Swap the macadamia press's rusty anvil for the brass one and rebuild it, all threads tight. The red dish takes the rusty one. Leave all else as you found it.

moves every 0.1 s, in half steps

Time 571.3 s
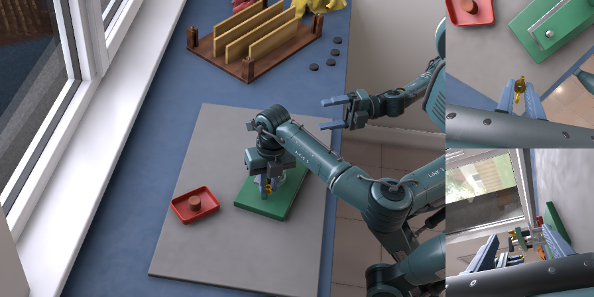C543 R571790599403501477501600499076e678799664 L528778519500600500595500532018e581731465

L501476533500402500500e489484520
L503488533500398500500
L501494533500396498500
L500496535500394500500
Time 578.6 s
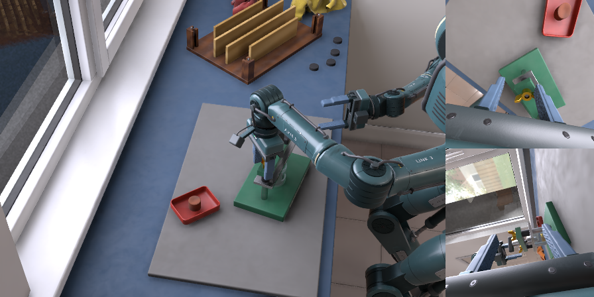C543 R571790599403501477501600499076e678799664 L527779537500600500462500592052e574730478

L549500532
L561500514
L553500484
L535500461
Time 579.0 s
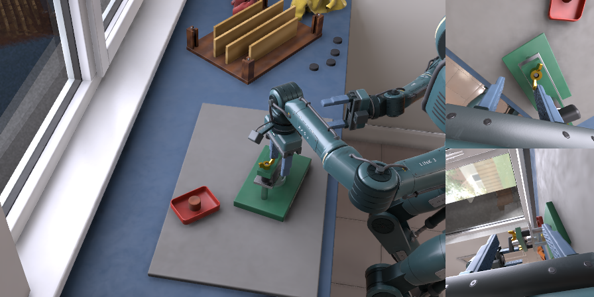C543 R571790599403501477501600499076e678799664 L537779537499600500462500592052e576729474

L506500450
L482500450
L456502462
L442502482
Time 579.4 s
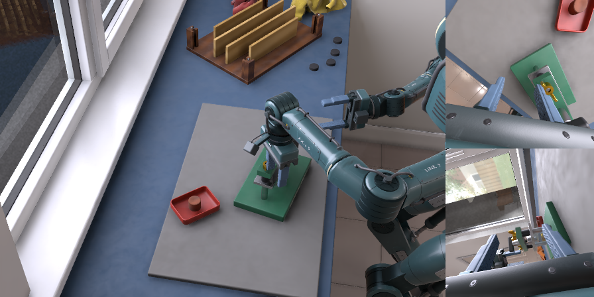C543 R571790599403501477501600499076e678799664 L532779529500600500462500593052e579730469

L444502509
L458500532
L489500545e481490539
L513500547
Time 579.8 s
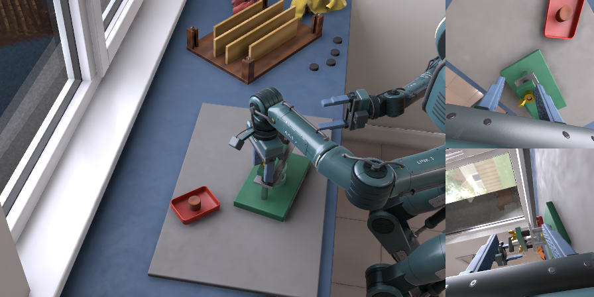C543 R571790599403501477501600499076e678799664 L526780535501600500462500592052e575730477

L524500536
L521500522
L513500510
hold
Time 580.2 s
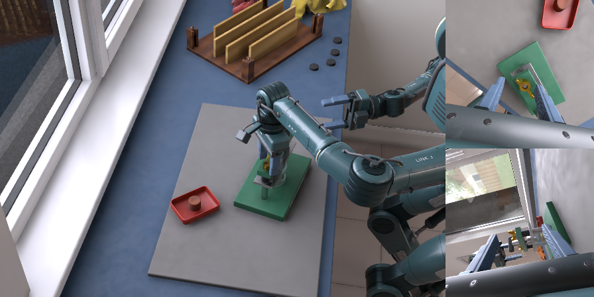C543 R571790599403501477501600499076e678799664 L529780539500600500462500592052e574729478

hold
L517500505
L531500507
L535500500
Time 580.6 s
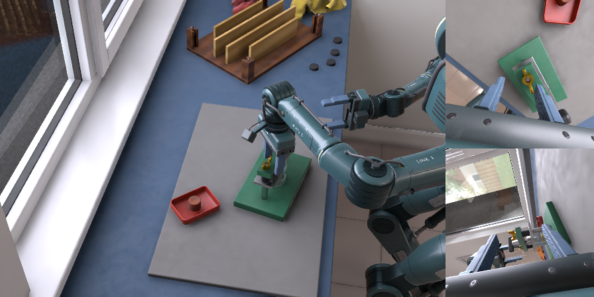C543 R571790599403501477501600499076e678799664 L533779540500600500462500592052e574729477

L524500490
L496500497
L468500511
L461506514
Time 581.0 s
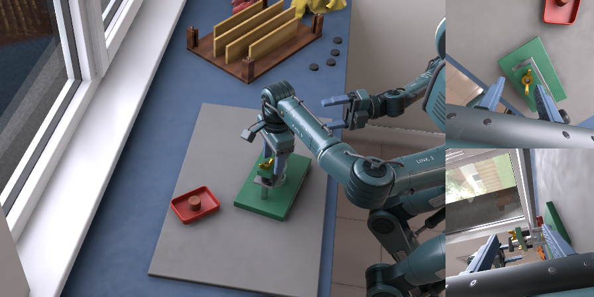C543 R571790599403501477501600499076e678799664 L531780541500600500462500592052e574730477

L474510510
L487512504
L496512501
hold
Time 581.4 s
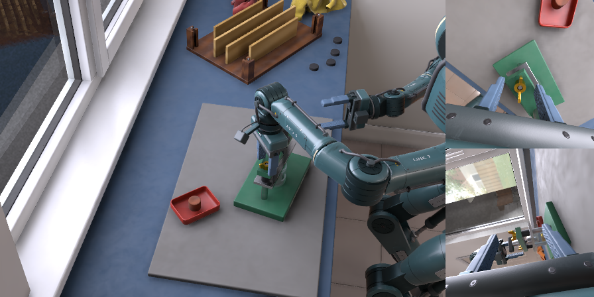C543 R571790599403501477501600499076e678799664 L529782541500600500462500593052e573731480

hold
L500500500
hold
L500500500500500500460
L500500500500500500460
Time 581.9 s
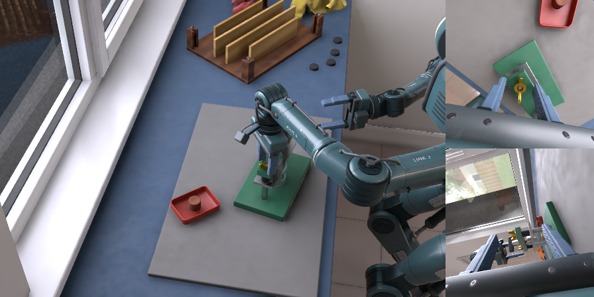C543 R571790599403501477501600499076e678799664 L529782541500600500462500592042e573731480

L500500500500500500460
L500500500500500500462
hold
hold
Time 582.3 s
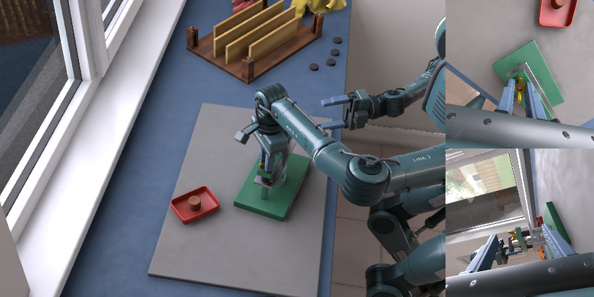C543 R571790599403501477501600499076e678799664 L529782541500600500462500593018e573731480

hold
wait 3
L500500500500514500500
L500500500500534500500
L500500500500558500500
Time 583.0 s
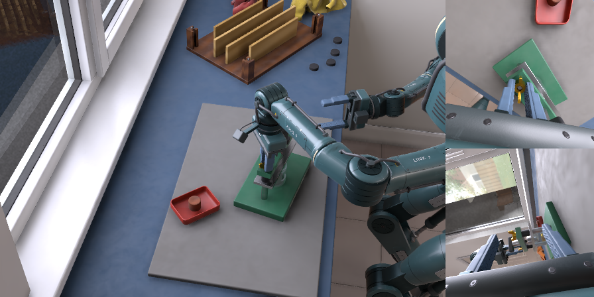C543 R571790599403501477501600499076e678799664 L529782541500600500473500596018e573731480

L500500498500578500500e500496500
L500500498500592500500
L500500498500596500500
L500500498500600502500
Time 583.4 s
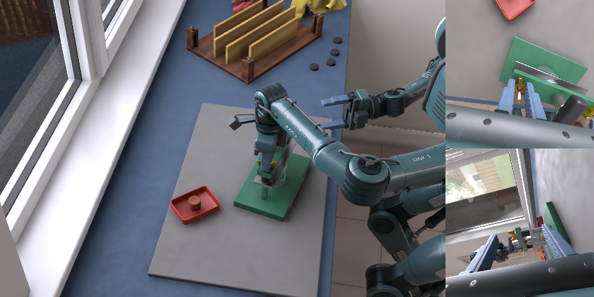C543 R571790599403501477501600499076e678799664 L529782541500600500534500594018e573731481

L500500498502600502500e500498498
L500500498502600500500
L500500498500602500500
L500500498500602500500
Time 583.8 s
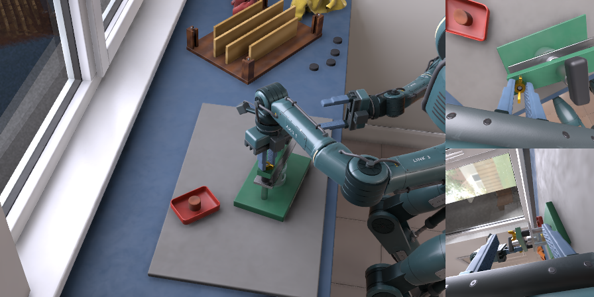C543 R571790599403501477501600499076e678799664 L529782542500600500588500547018e573732480

L500500498500600500500e500498500
L500500498502600500500
L500500498502600500500
L500500498500596500500
